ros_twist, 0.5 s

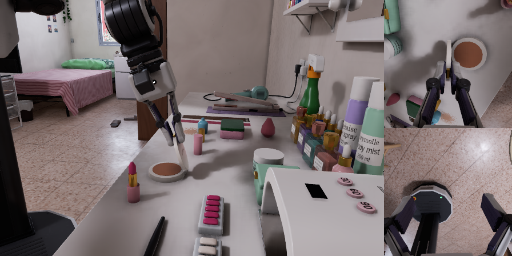R 680 -249 239, 0 0 -100, 0 -100 0, 96. L 649 337 82, 22 27 -94, -58 -74 -35, 8. Camera 1054 68 253, -76 58 -31, 60 80 2

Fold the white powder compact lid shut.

right_twist: {linear: {x: 0.000, y: 0.000, z: 0.000}, angular: {x: 0.00, y: 0.00, z: 0.00}}
right_gripper: {position: 0.096}
left_twist: {linear: {x: 0.003, y: 0.006, z: 0.016}, angular: {x: -0.09, y: 0.08, z: 0.01}}
left_gripper: {position: 0.042}
